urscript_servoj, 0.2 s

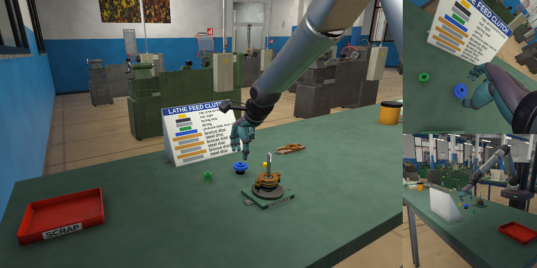R joints 6 35 -8 94 3 15 6, 640 -113 78, 0 2 -100, 95 -32 0, 56, tips 15 11 124, 23 82 125, 6 82 125, -10 40 66, -21 39 60. Torso joints 681. Base. Camera 73 385 395, 80 -50 -32, -54 -84 -3
servoj([0.1044, 0.6111, -0.1366, 1.6328, 0.0587, 0.2609, 0.0964])
rq_move(106)
set_thumb([0.015, 0.011, 0.124])
set_index([0.023, 0.082, 0.125])
set_middle([0.006, 0.082, 0.125])
set_ring([-0.010, 0.040, 0.066])
set_little([-0.021, 0.039, 0.060])
set_torso([0.681])
set_base([0.000, 0.000, 0.0000])

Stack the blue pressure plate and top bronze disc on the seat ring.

servoj([0.0758, 0.6519, -0.1648, 1.6453, 0.0509, 0.2095, 0.1146])
rq_move(105)
set_index([0.023, 0.083, 0.125])
set_middle([0.006, 0.083, 0.125])
set_base([0.000, 0.000, 0.0001])
